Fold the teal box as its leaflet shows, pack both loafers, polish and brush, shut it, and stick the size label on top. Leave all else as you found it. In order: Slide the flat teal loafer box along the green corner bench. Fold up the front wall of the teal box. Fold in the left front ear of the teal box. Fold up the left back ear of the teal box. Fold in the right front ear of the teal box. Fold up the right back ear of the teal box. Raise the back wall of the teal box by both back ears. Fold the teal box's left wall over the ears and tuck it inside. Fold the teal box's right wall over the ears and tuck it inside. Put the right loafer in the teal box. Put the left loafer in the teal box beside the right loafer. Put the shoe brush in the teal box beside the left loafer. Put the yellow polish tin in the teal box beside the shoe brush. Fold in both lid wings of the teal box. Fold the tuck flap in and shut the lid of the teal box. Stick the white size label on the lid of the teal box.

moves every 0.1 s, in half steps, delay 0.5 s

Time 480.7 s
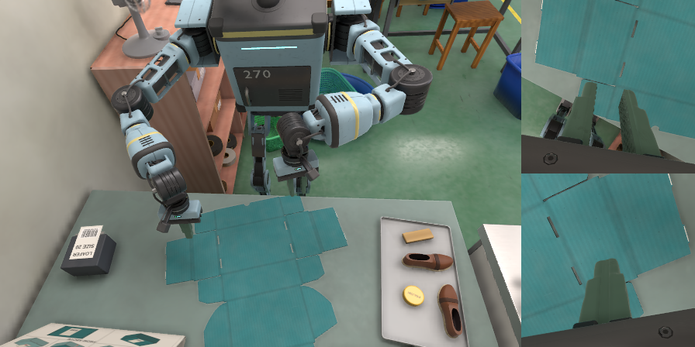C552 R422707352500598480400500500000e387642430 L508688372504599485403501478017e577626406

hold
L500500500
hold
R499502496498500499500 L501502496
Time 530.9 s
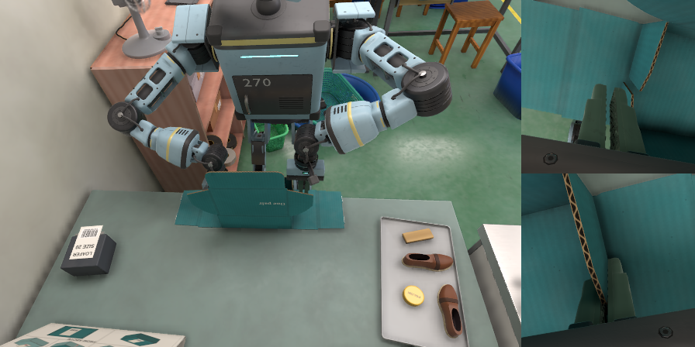C552 R442733388497594467400500509002e375658433 L516710387495599486400496508000e584620395

L574566492508500492500e531546525
L545568495e510544509
L516564496503500497500
L501550496
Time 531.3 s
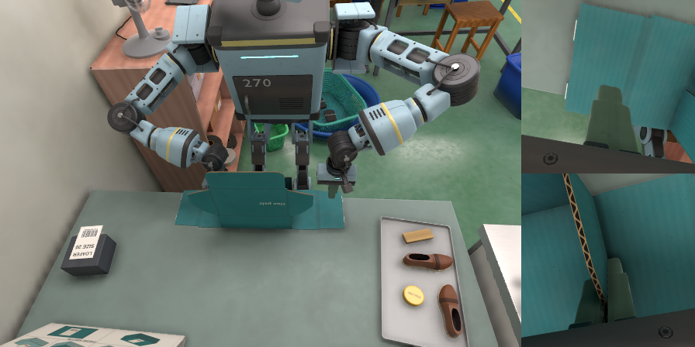C552 R442733388497594467400500509002e375658432 L538715386496600495400496509000e605622405

L497536497
L498520499
L500508500
hold
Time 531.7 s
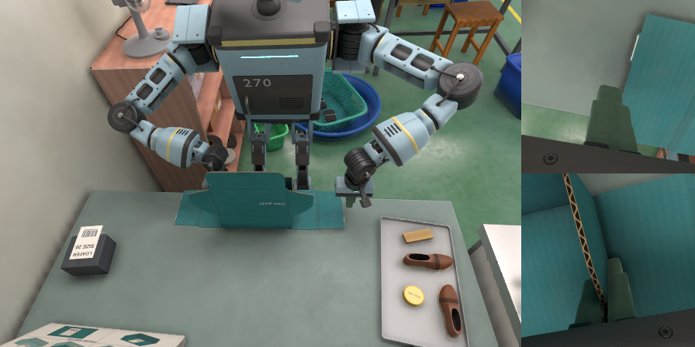C552 R442733388497594467400500509002e375658433 L552729385500600500400500509000e612632411

hold
L492504498
L486502498
L480502497
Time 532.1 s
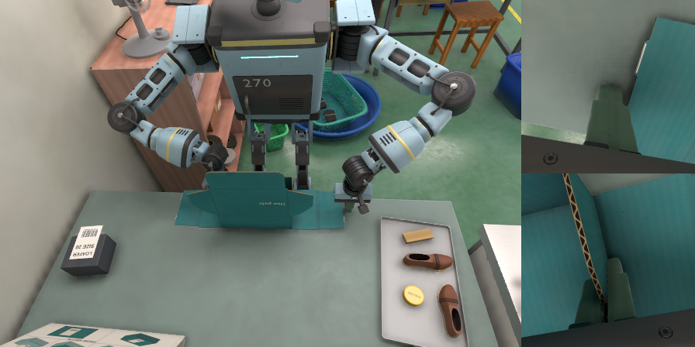C552 R442733388497594467400500509002e375658432 L551735385500600500400500509000e610636409

L482502497
hold
hold
L492484498500500508500
L490464499500500515500
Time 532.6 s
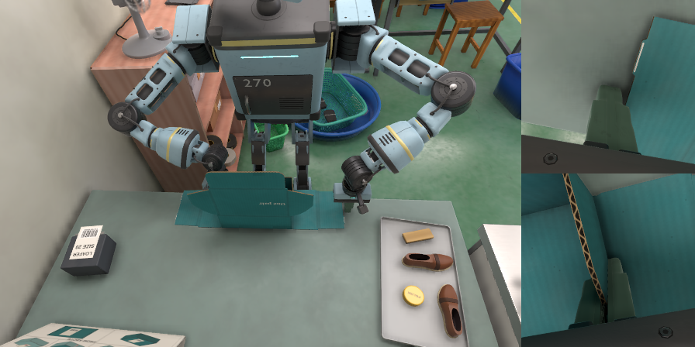C552 R442733388497594467400500509002e375658432 L551735385500600500400500509000e609636409

L482452499501500519500
L475452502502500523510e525480523
L461454500502500525508e518484517
L450460502500500523524e509490506
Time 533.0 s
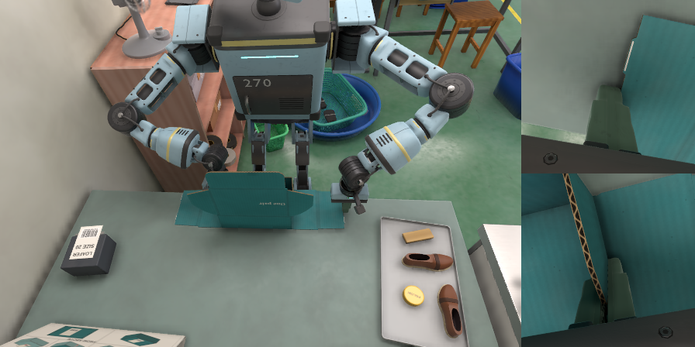C552 R442733388497594467400500509002e375658432 L549735385501600500400501509000e608636408

L454482503502500515500
L462500503502502507526
L475508500501502504500
L485514500499500504506
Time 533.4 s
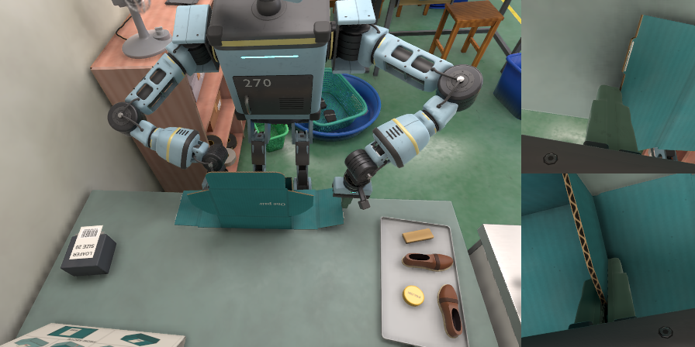C552 R442733388496594467400499509002e375658432 L547726385488599501401488508002e614633412

L490524499
L490534499
L490546499
L490554499
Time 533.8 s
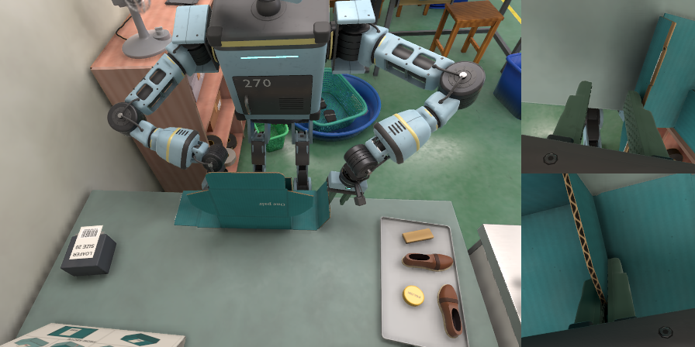C552 R441733388496594467400499509002e375658432 L539721385478598502403478508032e613632412

L487540501502500499500
R498504493500500500500 L498504493500500500500
hold
hold
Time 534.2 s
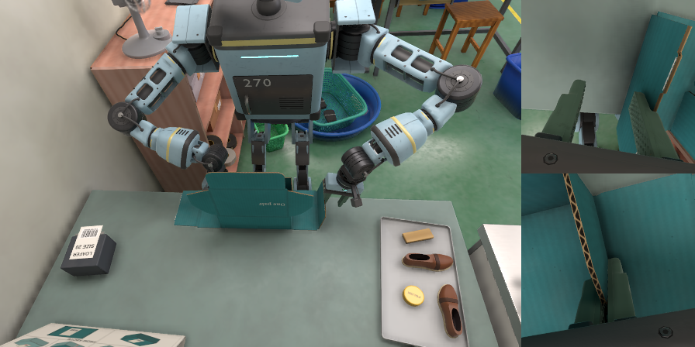C552 R441733388496594467400499509002e375658432 L536724385475597502403475508043e612634411

R501504502 L501498502501500498500
L502500501
hold
L500502500500500500487
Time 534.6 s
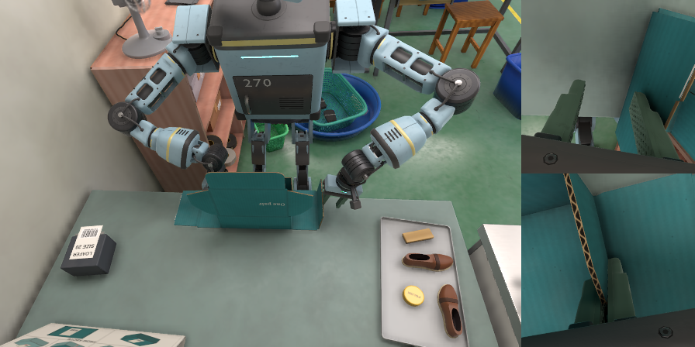C552 R441733388496594467400499509002e375658432 L535727386472596502404472508044e613637412

R501508502 L493504502501498496500
R501514502 L484510506502498494483
R501516502 L482516506502498494500
L484520504
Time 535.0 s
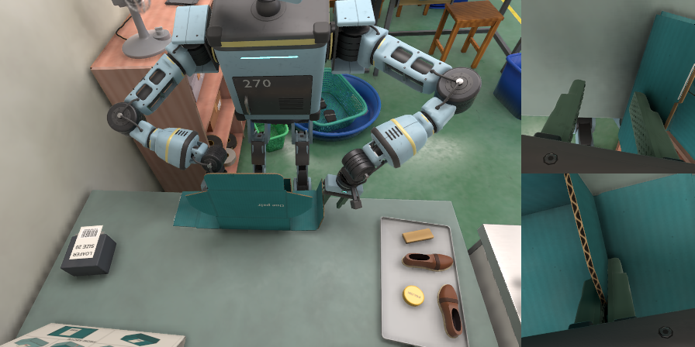C552 R441733387496594467400499509002e375658432 L535725385473596501404473509044e613636412

L489522501501500498500
L491522502501500498503
L490502499499500502500e493496496
L487478501501500504510
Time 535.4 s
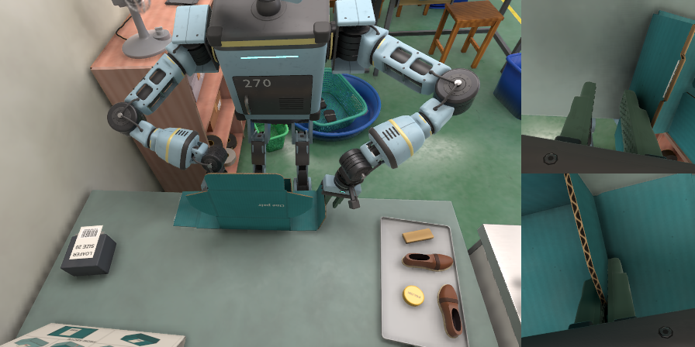C552 R441733387496594467400499509002e375658432 L534725385475597501403475508025e611636410

L479462501500500506500
L473458501502500509507
L460454502501500511500
L450456502501500513500
